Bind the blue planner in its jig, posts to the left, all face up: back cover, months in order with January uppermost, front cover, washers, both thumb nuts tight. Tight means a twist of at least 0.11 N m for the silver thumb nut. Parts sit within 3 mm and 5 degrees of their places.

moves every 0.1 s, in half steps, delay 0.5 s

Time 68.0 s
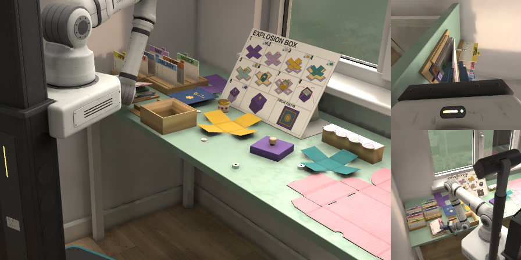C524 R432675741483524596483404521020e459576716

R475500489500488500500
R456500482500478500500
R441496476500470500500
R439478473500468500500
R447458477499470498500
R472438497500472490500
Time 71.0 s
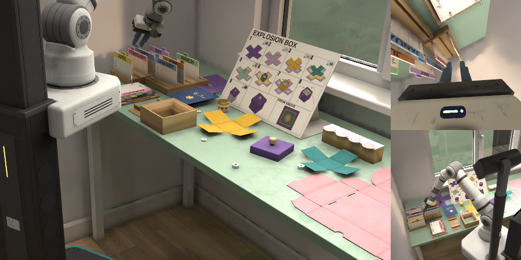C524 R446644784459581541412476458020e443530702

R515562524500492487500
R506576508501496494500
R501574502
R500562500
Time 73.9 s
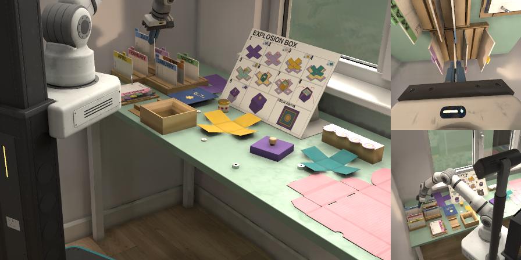C524 R456642801474591534420500440003e442539710

R481496458504528530500
R480498457504528530500
R480498457505526527500
R481498458505526527500
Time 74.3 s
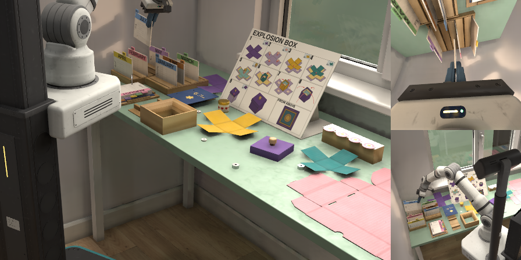C524 R453629795467586540414489450003e441529702

R483498457503528529500
R483500457504528530500
R481500458504526530500
R481504458506526529500
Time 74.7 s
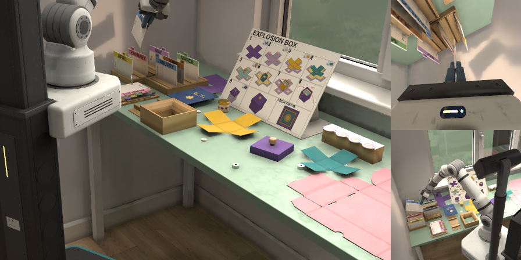C524 R449629787459576550410472468003e442523696

R483508457505526527500
R481512456503528529500
R481514456504528530500
R481518456506526529500
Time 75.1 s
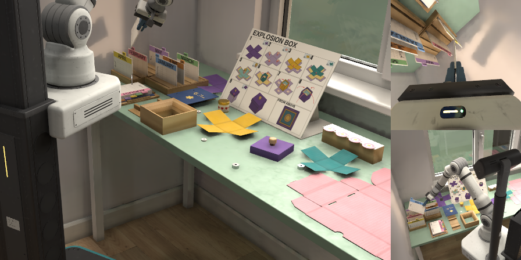C524 R445629778455565561413454485003e443519691

R483522454506526529500
R483526454504526530500
R483532454504528530500
R483538454503528529500
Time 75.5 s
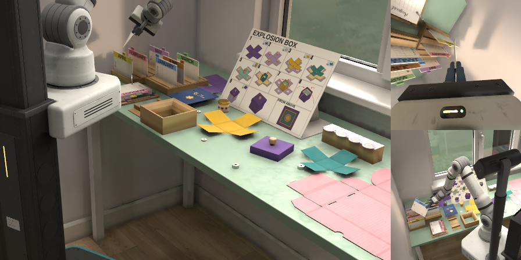C524 R441631769456554572422437500003e444518689

R483542454505526527500
R482548453506526529500
R482552453506526529500
R483554452504528530500
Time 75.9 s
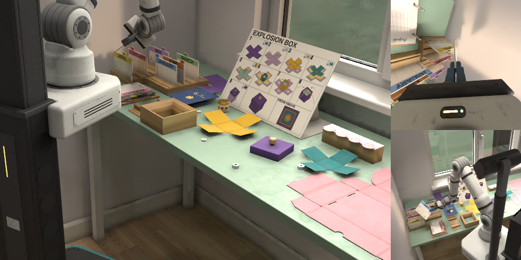C524 R438636760460542581439422511003e448522692

R483556452503526529500
R483560454503524526500
R486562462505520522500
R491554476503514513500
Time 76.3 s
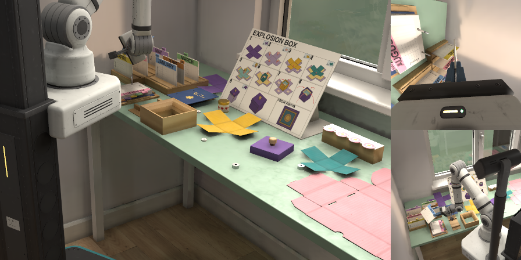C524 R434646751469532590459411518003e454534700

R497542490501506507500
R497522497
R499508498500500500500
hold
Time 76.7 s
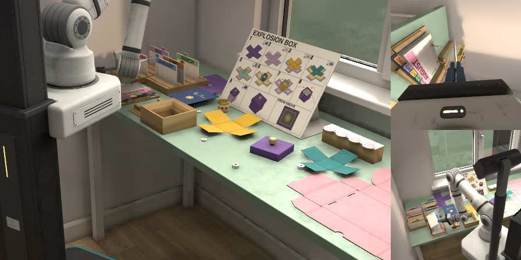C524 R431658742480525595480404521003e458555710

R500500500
hold
R500506500
R497512500499500498500
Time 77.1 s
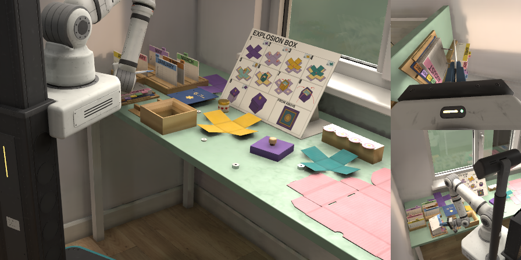C524 R431663740482524595484404521003e459563713

R497516500
R498518501
R500524500
R501532502
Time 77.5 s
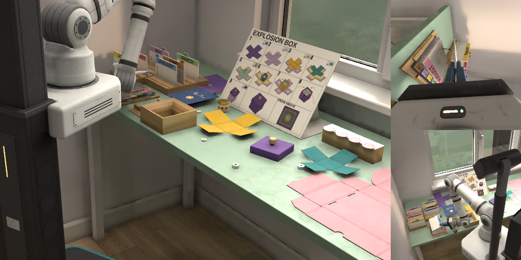C524 R431664740482524595483404521003e459564713

R501534502
R501530502
R500516500
hold
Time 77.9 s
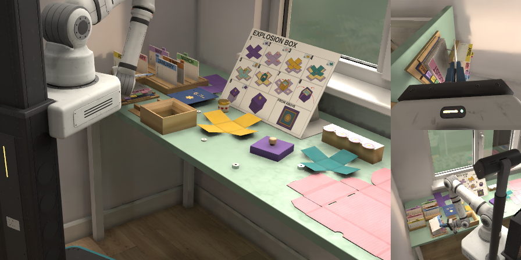C524 R431668740482525595483404522003e459568715

hold
R500500500500500500517
hold
hold
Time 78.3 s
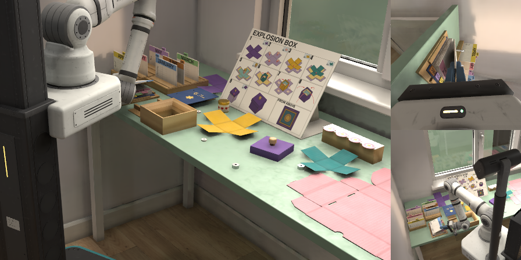C524 R431674741482525595483404522003e459574716

hold
hold
hold
R491500495500494500500
R475498489500488500500
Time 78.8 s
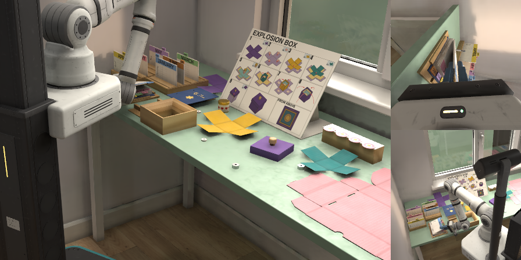C524 R431674741482525595483404522019e459574716

R458498480500478500500
R443496475500470500500
R437480471500468500500
R446460475502470499500
R477440491500474490500
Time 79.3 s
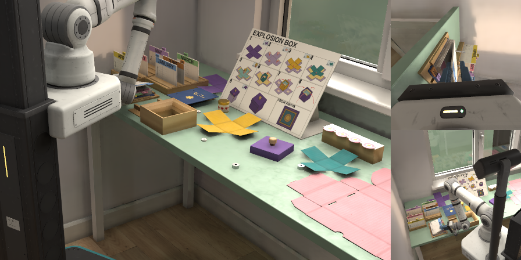C524 R429674740478525594482404521020e460574716

R512430508499476480500
R537438519500476474500
R543456524499474470500
R547470526500474469500
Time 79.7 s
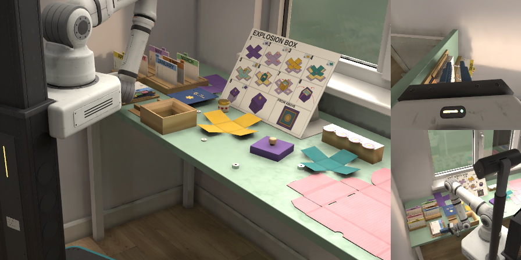C524 R417670735460525588477404517020e460571715

R547472526500474469500
R547472526500476469500
R549472527499474467500
R549474527499474467500
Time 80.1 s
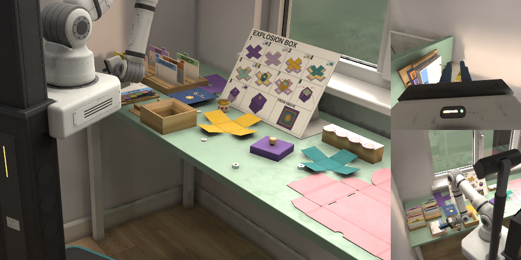C524 R422658737450533580459410512020e461548705

R551474527500474469500
R551476527500476469500
R553478529499476467500
R554482531499476467500
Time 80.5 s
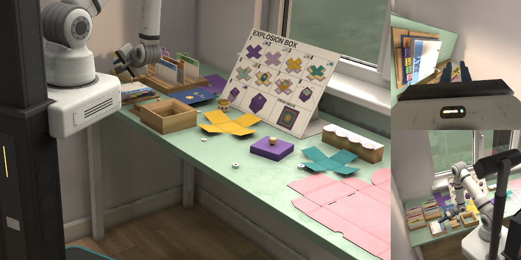C524 R432653742445545570438422502020e459534696

R558484532500474469500
R559486534500474469500
R562488534500474469500
R563490536499476467500
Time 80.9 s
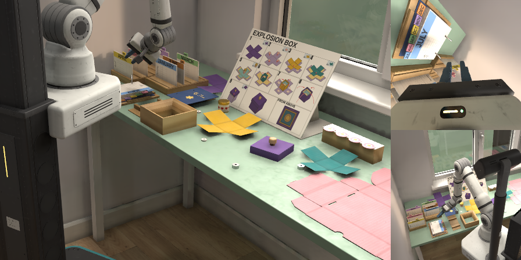C524 R442648748445558560422438489020e457526690

R566492536499476467500
R566494539500474469500
R570498541500474469500
R571498542500476469500
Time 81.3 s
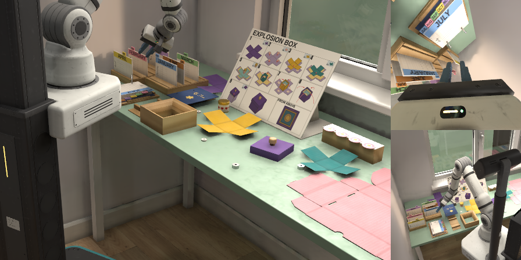C524 R455645755449570550414457474020e455524689

R571500542500476469500
R570506541500476469500
R568518538500478469500
R549540527499484477500
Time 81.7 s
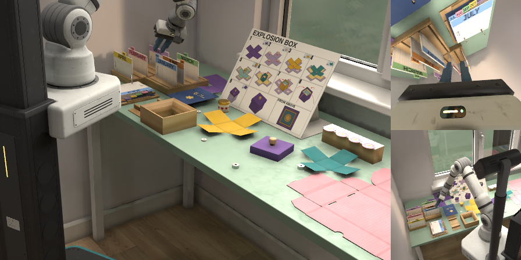C524 R469644763458581541413476458020e456527691

R527562514500490487500
R511576504501496494500
R503574500
R499562498
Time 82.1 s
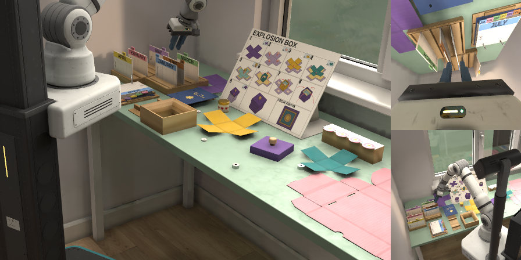C524 R483645771470589535418495443020e459533695

R499546498
R500524500
hold
R500498500
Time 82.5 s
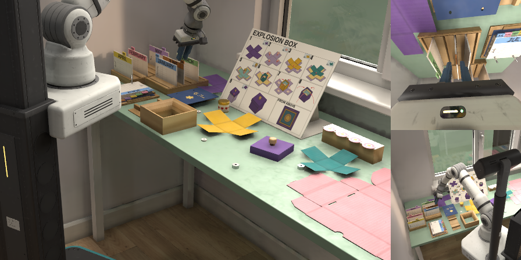C524 R487659773474591533421500439020e462543700

hold
R500498500500500500480
hold
hold
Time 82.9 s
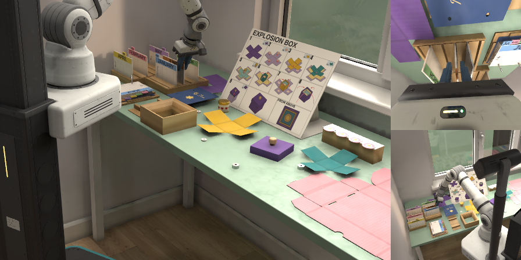C524 R487666773474591534421500439020e463547702

hold
hold
R502500499
hold
hold
